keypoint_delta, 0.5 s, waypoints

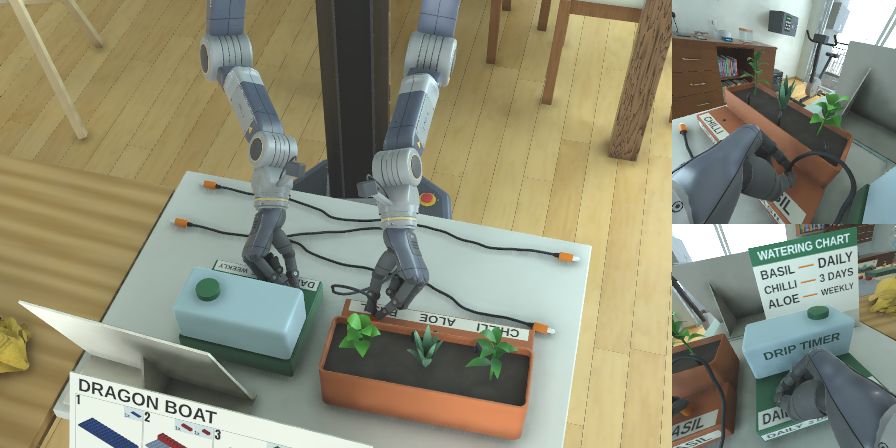R -134 1226 945, 49 70 -52, -73 0 -69, 0, tips 15 42 124, 17 52 125, 7 44 68, -10 41 60, -22 40 55. L 15 1207 877, -53 69 -49, -68 0 73, 0, tips 16 -36 124, 16 -55 126, 6 -44 67, -10 -42 59, -21 -41 53. Base. Camera 2045, -3 75 66, 100 5 0

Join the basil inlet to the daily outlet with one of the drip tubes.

R500501500500499500500499500t500502499i500498499m500500500r500500499l500500499 L501499501491499508508499490t498508500i498489500m500501508r500500506l500502507 B500500500
